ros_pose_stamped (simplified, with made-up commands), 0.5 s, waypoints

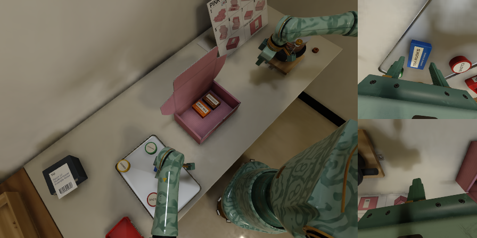R 483 -364 133, 16 -2 -99, -4 100 -2, 0. L 530 271 55, 20 8 -98, -36 93 0, 65. Base. Camera 394 303 827, 27 -28 -92, -77 -63 -3
right_pose: {position: {x: 0.4827, y: -0.3638, z: 0.1328}, orientation: {x: -0.022, y: 0.996, z: -0.009, w: 0.082}}
right_gripper: {position: 0.0000}
left_pose: {position: {x: 0.5298, y: 0.2712, z: 0.0548}, orientation: {x: -0.182, y: 0.978, z: 0.020, w: 0.104}}
left_gripper: {position: 0.0646}
base: {forward: 0.0000, left: 0.0000, turn_left: 0.000}

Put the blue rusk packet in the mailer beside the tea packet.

right_pose: {position: {x: 0.4827, y: -0.3639, z: 0.1329}, orientation: {x: -0.022, y: 0.996, z: -0.009, w: 0.082}}
left_pose: {position: {x: 0.5298, y: 0.2726, z: 0.0206}, orientation: {x: -0.181, y: 0.978, z: 0.020, w: 0.105}}
base: {forward: -0.0001, left: 0.0000, turn_left: 0.000}
